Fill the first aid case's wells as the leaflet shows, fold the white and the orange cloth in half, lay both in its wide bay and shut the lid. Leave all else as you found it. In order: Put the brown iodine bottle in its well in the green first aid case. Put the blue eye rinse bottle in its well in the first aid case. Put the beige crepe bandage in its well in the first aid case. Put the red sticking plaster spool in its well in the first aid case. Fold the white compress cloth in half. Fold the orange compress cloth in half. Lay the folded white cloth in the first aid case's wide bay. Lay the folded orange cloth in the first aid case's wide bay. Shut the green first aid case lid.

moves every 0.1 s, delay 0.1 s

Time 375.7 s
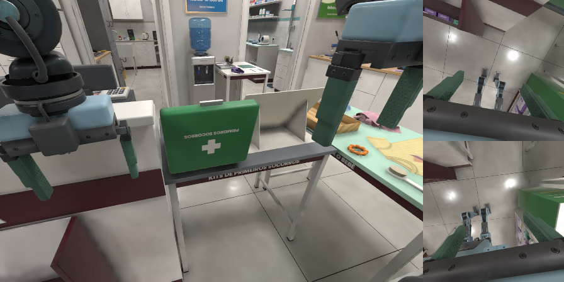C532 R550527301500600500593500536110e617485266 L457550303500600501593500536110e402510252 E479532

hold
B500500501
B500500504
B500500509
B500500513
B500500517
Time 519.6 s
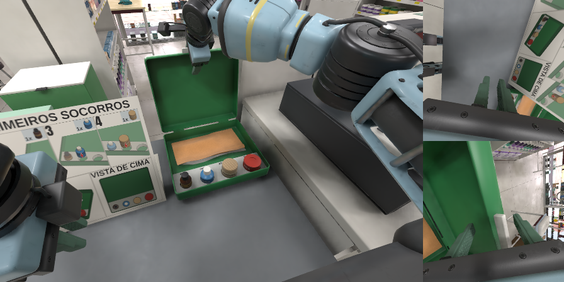C545 R487557403477572566477430568075e557526316 L455569275495599513468486594016e384507248 E485545

R499502501500500500491
R503497492
R506494484501500501500
R509493476502500501500
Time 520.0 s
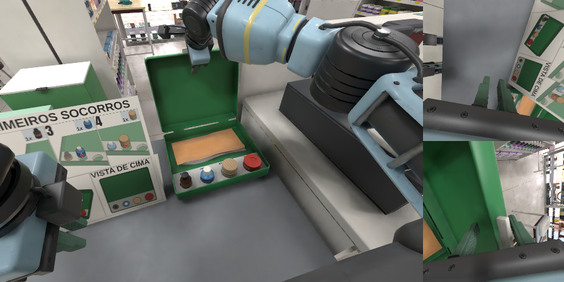C545 R487558403477572566477430568058e556527316 L456569275495599513468486594016e384507248 E485545

R510493470502500501500e535487499
R512494466502500501500
R513496464502500501500
R513499463502500500500
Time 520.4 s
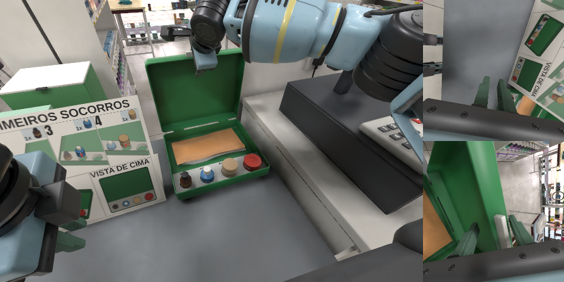C545 R492555389476569569478427565058e571522316 L456568275495599513468486594016e384507248 E485545

R512502463502500500500
R511505463502500501500
R511506464502500501500e521497495
R511508466502500500500e518497495
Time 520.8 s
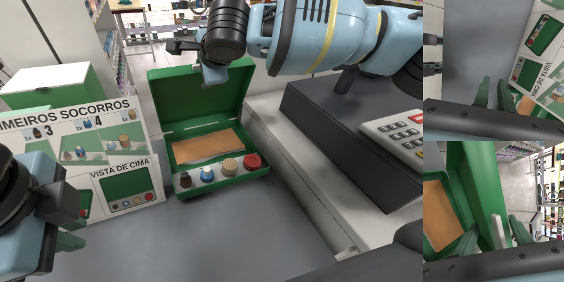C545 R497556372476566571479425562058e584521314 L456568275495599513468486594016e384507248 E485545

R511510467502500500500e516501496
R511513468e515504497
R510515468e513503497
R510517469499500500500e512503497
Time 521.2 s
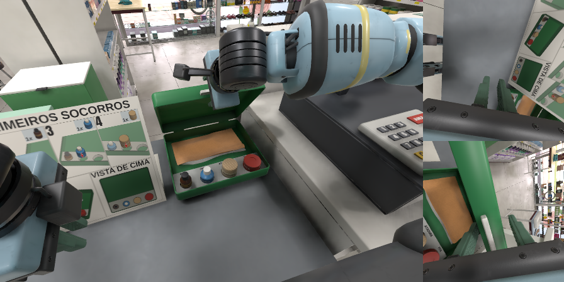C545 R502561358475564573480423561058e592522312 L455569275495599513468486594016e384507248 E485545

R510519470
R509520472499500500500
R508525475
R507530478499500499500
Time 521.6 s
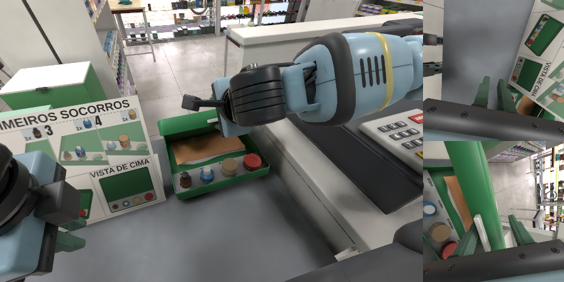C545 R506570344475565572480424561058e596524311 L456568275495599513468486594016e384507248 E485545

R507533480
R506534482e500515503
R505532485499500500500
R504529487
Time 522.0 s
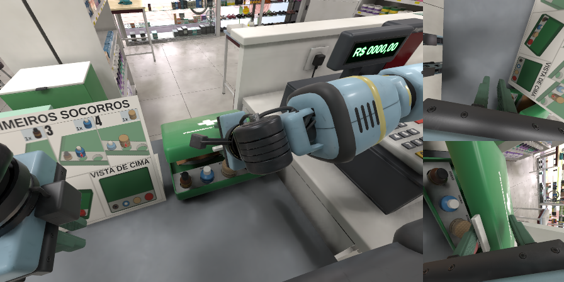C545 R509584336476565572479424562058e597531312 L455568275495599513468486594016e384507248 E485545

R504526487
R504523487
R504521488499500499500
R503519492
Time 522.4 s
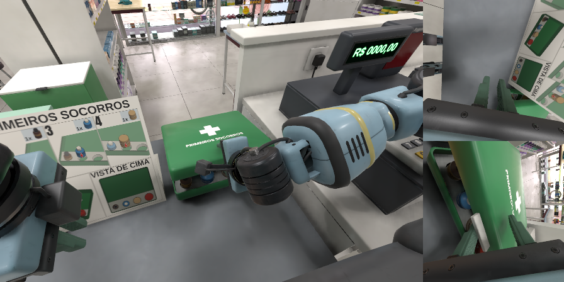C545 R511595330476566571479425563058e596538313 L455568275495599513468486594016e384507248 E485545

R502519496e497509501
R501517498
R500514499
R500509499
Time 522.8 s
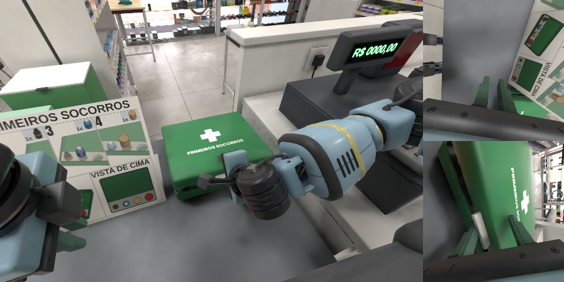C545 R512603328476567571479425563058e595543314 L455569275495599513468486594016e384507248 E485545

hold
hold
hold
Re498494501
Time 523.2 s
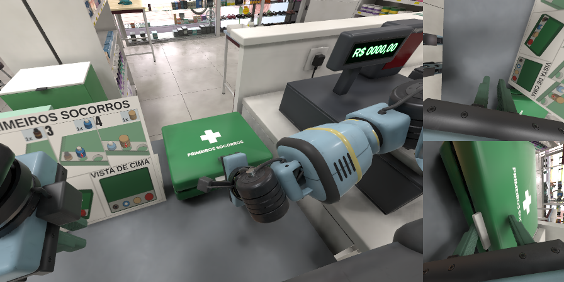C545 R512605328476567571479425563058e595545314 L455569275495599513468486594016e384507248 E485545

Re495486502
R499499500e492480503
Re488479502
Re492482502
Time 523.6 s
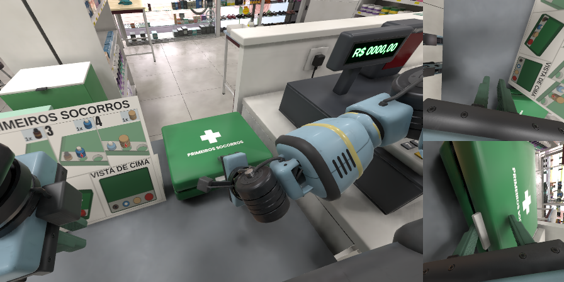C545 R512605328476567570479426563058e592539314 L455569275495599513468486594016e384507248 E485545

hold
hold
R500499501
hold
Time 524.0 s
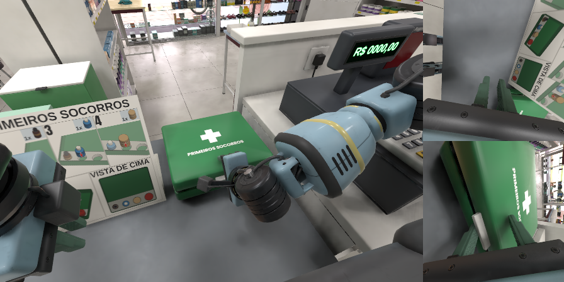C545 R512604328476567570479426563058e590535315 L456568275495599513468486594016e384506248 E485545

hold
R500501501
R500504501
R500506500
R500506499
R500508499500500500497
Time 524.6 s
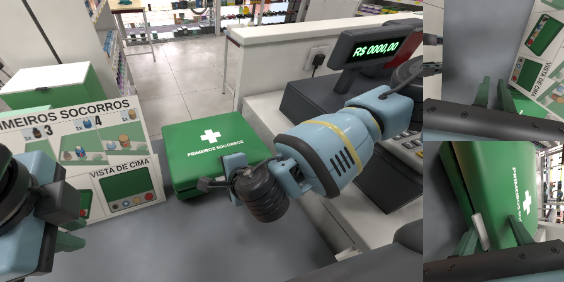C545 R512605328476566571479425563058e590536315 L456568275495599513468486594016e384506248 E485545

R500510499
R500512500
R500515500
R500517501e496506501
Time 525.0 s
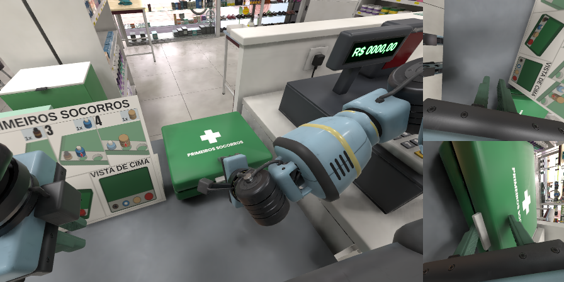C545 R511605329475565572480424561056e590537315 L455568275495599514468486594016e384507248 E485545

R499501501499500499500e499500500
R499501501498500499500e500500500
hold
hold
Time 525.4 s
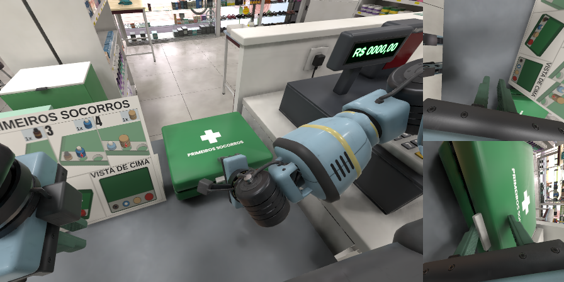C545 R511605328475565572480424561056e590537315 L456568275495599513468486594016e384507248 E485545

hold
hold
R500503500498500499500
R500506500
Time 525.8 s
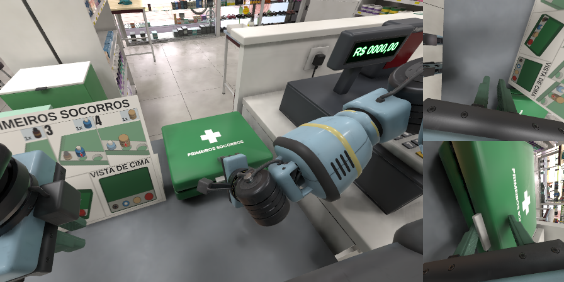C545 R511605328476565572480424562056e590537315 L456568275495599513468486594016e384506248 E485545

R500508500498499499500
R501510500
R501512500498500499500
R501515500
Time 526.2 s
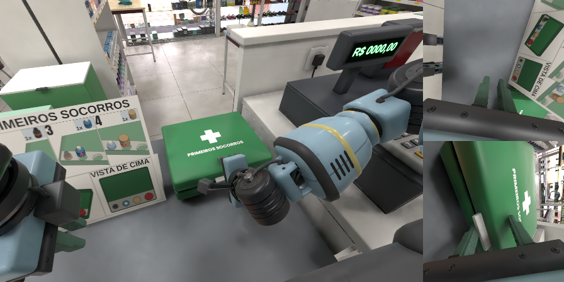C545 R511605329475565572479424561056e590537315 L456568275495599514468486594016e384507248 E485545

R501517500
R500501501499500499500
R500501501498500499500
hold
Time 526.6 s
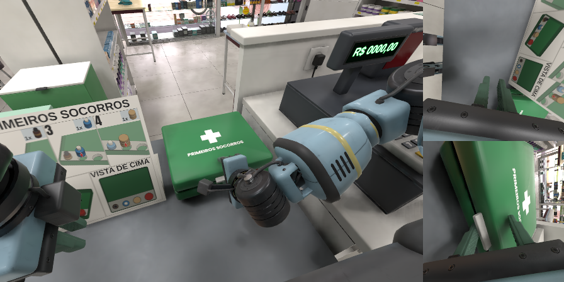C545 R511605328475564572479424561056e590537315 L456568274495599513468486594016e384506248 E485545

hold
hold
hold
R501502499498500499500
R502502497
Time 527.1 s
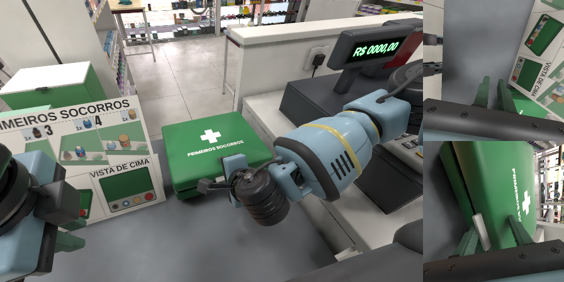C545 R511605328475565572480424562056e590537315 L456568275495599513468486594016e384506248 E485545

R502502495
R503502494
R503502494
R502502494
